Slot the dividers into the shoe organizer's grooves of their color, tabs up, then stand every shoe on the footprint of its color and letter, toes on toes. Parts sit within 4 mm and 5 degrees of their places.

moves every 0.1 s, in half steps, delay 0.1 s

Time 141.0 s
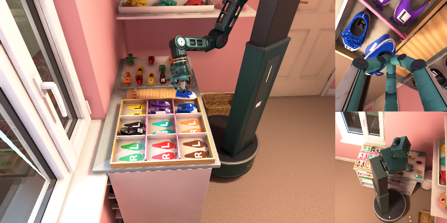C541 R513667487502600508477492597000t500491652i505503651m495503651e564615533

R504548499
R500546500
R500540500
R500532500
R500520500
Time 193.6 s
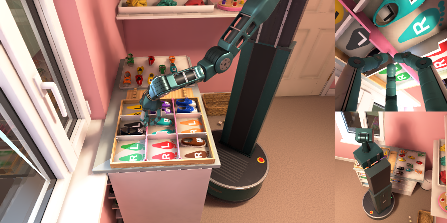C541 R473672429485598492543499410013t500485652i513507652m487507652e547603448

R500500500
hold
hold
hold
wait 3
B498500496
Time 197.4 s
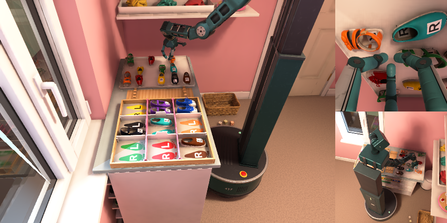C541 R499672598486598511436499423013t500485652i513507652m487507652e546603537

B503500472
B502500483
R499500496
hold
R499500498
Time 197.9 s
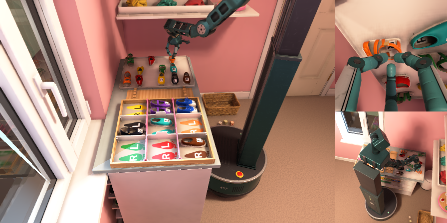C541 R504672606487598512431499428013t500485652i513507652m487507652e548603543

hold
hold
hold
R495504494500498500500
R487506488
R484508485500496500500
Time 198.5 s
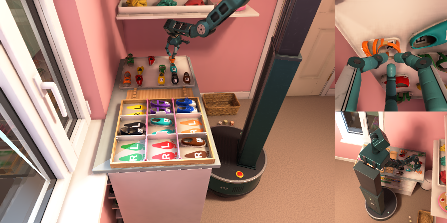C541 R504672605487598512431499428013t500485652i513507652m487507652e548603542

R486508486
R492510491
R497512497
R500516500
R500522500
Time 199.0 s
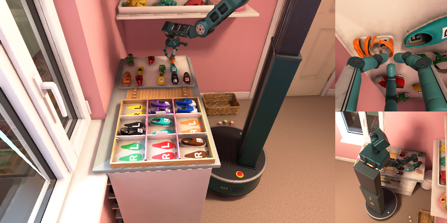C541 R501675602487598512432500426013t500485652i513507652m487507652e546602542

R500520500
R498514501t500502500i498499500m502499500
R500508500t500504500i496498500m504498500
R500506500t500504500
Rt500505500i496498500m504498500
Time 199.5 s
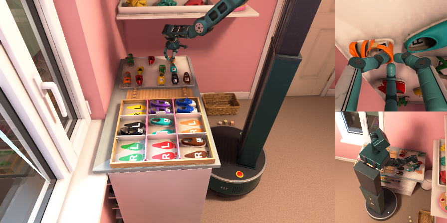C541 R501679602487598512432499426010t500486652i512507652m489507652e545601543

Rt500499500i501500500m504498500
Rt500506497i492495496m507496496
Rt500517490i478487485m520488485
R500496500t500527482i468481472m530482472
R500488500t500529480i467481470m531482471
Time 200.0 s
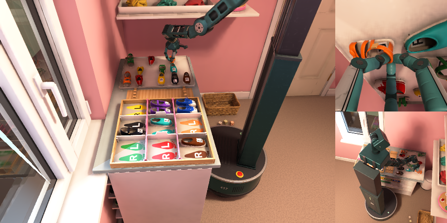C541 R501679602486598512432499426003t500488652i509505652m493504651e545601543

R500472500i469482471m529483473
R502460499t500529480i470482472m528483474
R500446500t500527482i473483476m526485478
R500442500t500521487i479487484m519488485
R500450500t500524485i476485480m522486482
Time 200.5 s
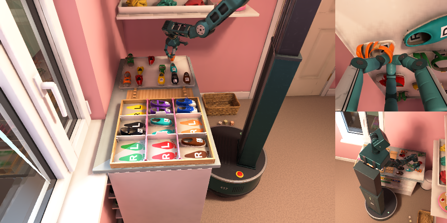C541 R501672602486598512432499426000t500489652i507504650m495503650e547603541

R500466500t500527482i473483476m525485478
R500484500t500529480i471481473m528483475
Ri471481473m527483475
Ri471481473m527483475
Ri471481473m527483475
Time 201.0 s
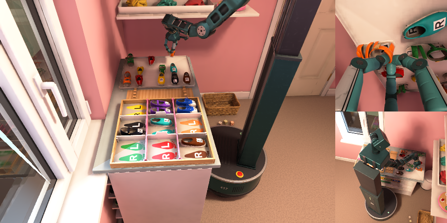C541 R501664602487598512432499426000t500489652i506504650m495503650e548604540

R500498500i471481473m527483475
R500494500i471481473m527482475
R500488500502498499500i472481473m527482475
R499488493502496499500t500529479i472481473m527482475
R499490480502490499500i472480473m527482475
R498490452502478499500t500529480i472480473m526482475
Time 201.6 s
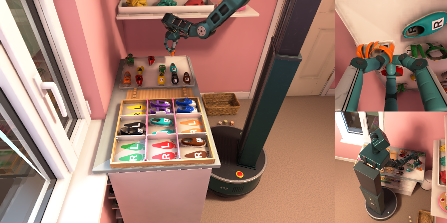C541 R501662601487598512434500425000t500489651i507504650m495503650e548604540

R499490425502464499500i472480473m526482475
R499492393503450497500i472480473m526482475
R496494375503440497500i472480474m526482476
R494498363504436499500i472480474m526482476
R495500362504434499500i472480474m526481476
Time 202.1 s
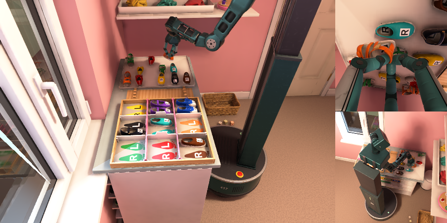C541 R500660577485598509469503405000t500489651i506504650m495503650e558615525

R497502364504434499500i472479474m526481476
R494502363503434500500i473479474m526481476
R495504362504434502500i473479474m526481476
R495506362504434502500i473479473m525481476
R494510363503434503500t500529479i473479473m525481476
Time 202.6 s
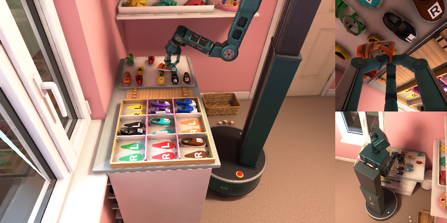C541 R499660541482598504527509404000t500489651i506504650m495503650e576622510

R492512367503436503500i473479473m525481476
R495514383501444504500i473479473m525481476
R495514402500452503500i473479474m525481477
R495512433498468501500i473479474m525481477
R498512460498480501500i473479474m525481477
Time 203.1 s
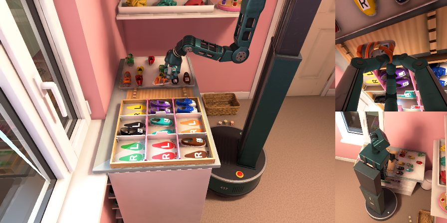C541 R498663511480598497570512429000t500489651i506504650m495503650e586623506

R499508483i473479474m525481477
Ri473479474m524481477
R499500498i473479474m524481477
Ri474479474m524481477
R500502500i474479474m524481478
R498512501498500501500i474479474m524481478
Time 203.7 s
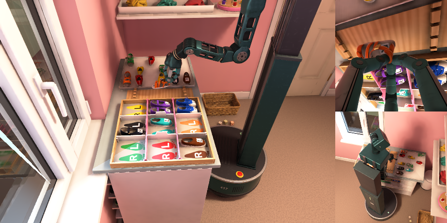C541 R498665507479598495574512433000t500489651i507504650m495503650e587623506

R498524501497502500500t500530479i474479475m524481478
R500528500497502500500i474478475m524481478
R500526500i474478474m523481478
R500532500i474478474m523481478
R500538500t500530478i474478474m523481478
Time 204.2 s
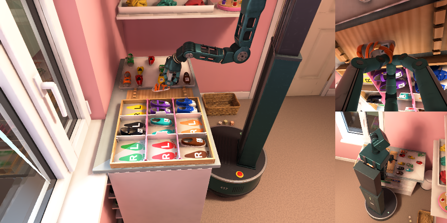C541 R498672507479598493573511432000t500489651i506504650m495503650e588623506

R500536500i474478474m523481478
R502530499i474478474m523481478
R503522500i474478475m523481479
R501514502i475478475m523481479
R498508501i475478475m523481479
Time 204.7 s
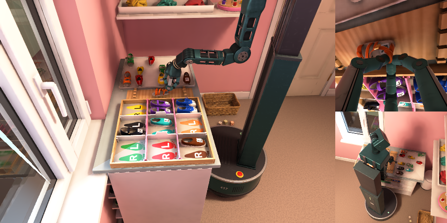C541 R498679507479598493573511433000t500489651i507504650m495503650e588623506

Rt500524484i480483482m518486485
R500502500t500509496i493493495m506494496
Rt500499500i501500500m499500500
Rt500499500
Rt500499499i501501499m499501499
Rt500499499m498501499
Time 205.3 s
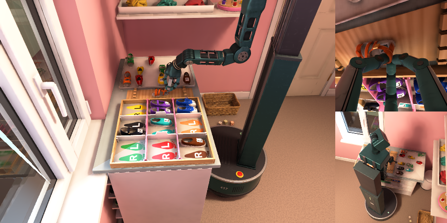C541 R498679507479598494573511433004t500486652i508505651m493504650e588623506

Rt500496499i505503500m494503500
Rt500495500i508504502m492505502
Rt500495501i508505502
Rt500499501i504502502
Rm498501501
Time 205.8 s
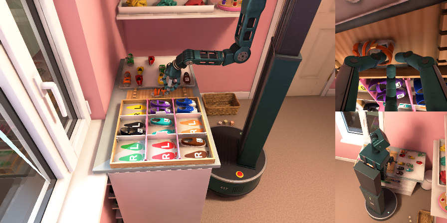C541 R498680507479598494573511433020t500480652i516509652m485509651e588623506

hold
R500498500
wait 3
R500498500
R500494500
R500486500
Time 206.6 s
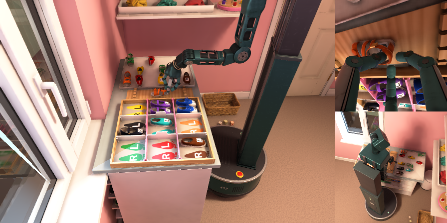C541 R498679507479598494573511433020t500481652i516509653m484509652e588623506

R500480500
R500474500
R500470500t500502500i497498499m502499500
R499478498502504496500t500503499i495497498m504498499
R495486497505512490500t500512495i483490491m515491492
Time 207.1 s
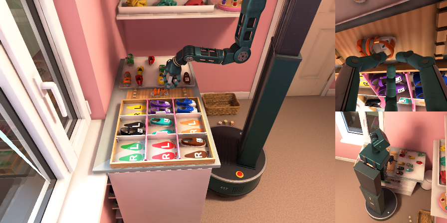C541 R498674507479598494573511433019t500482652i516509653m484509652e588623506

R490492495510524484500t500501499i498499499m501499499
R485492495513536476500t500508497i491495495m510494495
R479494491516546466500t500496503i507504504m495503504
R478496490515554459500t500502500i497498499m503498499
R478498490513554457500t500495502i506503503m494503503
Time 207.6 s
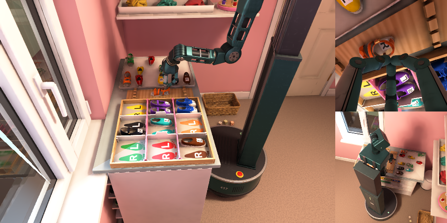C541 R496672507496600506556507417001t500490650i507504649m492504649e572621503

R481498493509550461500
R486500496504540468500t500497502i505503503
R492504499501530476500t500499501
R496504498500518484500
R499504498501510492500
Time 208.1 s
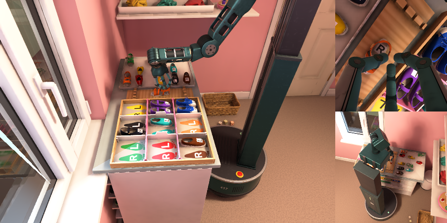C541 R492671505530595507520501402013t500485652i513507652m487507652e543609497

R500504500
hold
hold
R501514504498502501500
R500526506498504501500
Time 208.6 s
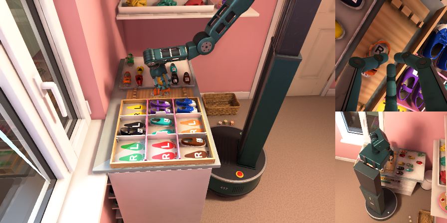C541 R492672505534594506516500401013t500485652i513508653m487508652e539606496

R501530504
R498528501500502500500
R500524500
R499516498t500503500i497498500m502499500
R500510500t500505500i495497500m504498500
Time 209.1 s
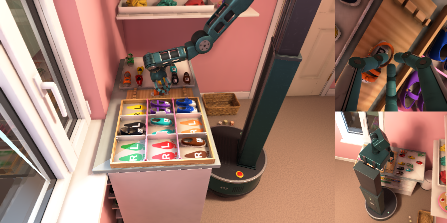C541 R492679505534594504513500401013t500485652i513508653m487508652e537604497

R500506500t500505500
Rt500500499i495497499m502499500
Rt500506497i491495495m507496496
Rt500518490i478488484m521488485
Rt500527482i469482472m531482473
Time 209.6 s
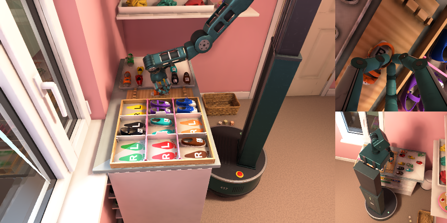C541 R492680505534594504513500401004t500488652i508505652m491505652e536604497

R500496500t500529480i468481470m531482472
R500488500i469482472m528483475
R500474500i470482472
R500460500
R500448500
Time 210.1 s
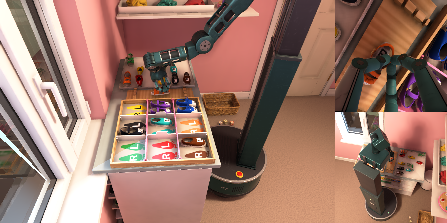C541 R492677505534594504513500401000t500490651i506503651m494504650e537605497

R500444500
R501454502i471482473m527483476
R501468502t500529480i471482473m527483476
R500484500i471482473m527483476
Ri471481473m527483476
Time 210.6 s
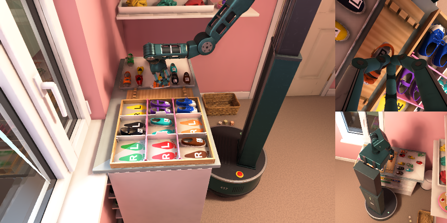C541 R492666506533594504513500401000t500490651i506503651m494504650e540607497

Ri471481473m527483476
Ri471481473m526482476
Ri472481473m526482476
R497496497498504507500i472481473m526482476
R494494492497510515500i472481473m526482476
R486490483496520529500i472481473m526482476
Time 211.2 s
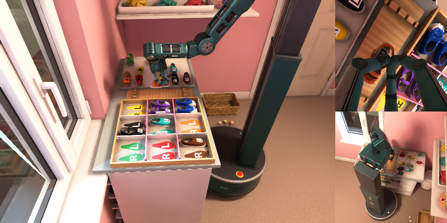C541 R492665505531595503512499401000t500490651i506503651m494504650e540607497

R479488476494528542500i472480473m526482476
R471486467487540553500i472480473m526482476
R465486456477548559500t500529479i472480473m526482476
R459486446466554555500i472480473m525481476
R458488438454556547500t500529480i472480473m525481477
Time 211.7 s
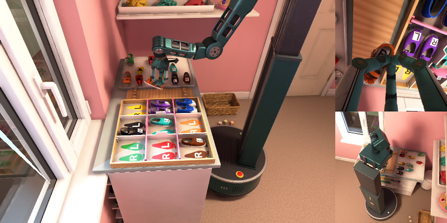C541 R483662496487598488481485403000t500490651i506503651m494504650e550613499

R459488430445556534500i473480473m525481477
R464490423437556519500i473480473m525481477
R470488418434556503500i473480474m525481477
R480490415433556489500i473480473m525481477
R493490414434556478500t500529479i473480473m525481477
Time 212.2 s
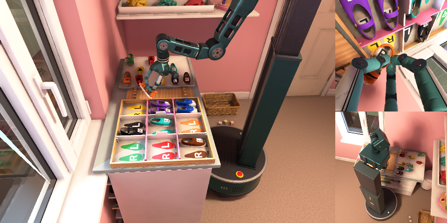C541 R473658475455578458446438443000t500490651i506503651m494504650e554615500

R502490416439556468500i473479473m525481477
R516490420445556457500i473479473m525481477
R527492424451556452500i473479473m524481477
R540496429460558447500i473479474m524481477
R551502433466560445500i473479474m524481478
